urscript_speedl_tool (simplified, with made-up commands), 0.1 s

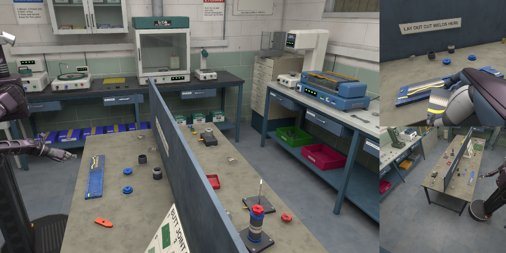R -664 710 1238, 22 70 68, 95 0 -32, 32, tips 13 8 105, 13 69 105, 5 38 53, -9 36 47, -18 35 43. Base. Camera 812, 0 40 92, 100 1 0

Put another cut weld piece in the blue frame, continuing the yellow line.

speedl(in_tool([0.000, 0.000, 0.000, 0.00, 0.00, 0.00]), a=5)
rq_move(201)
set_thumb([0.000, 0.000, 0.000])
set_index([0.000, 0.000, 0.000])
set_middle([0.000, 0.000, 0.000])
set_ring([0.000, 0.000, 0.000])
set_little([0.000, 0.000, 0.000])
set_base([-0.008, -0.046, 0.08])
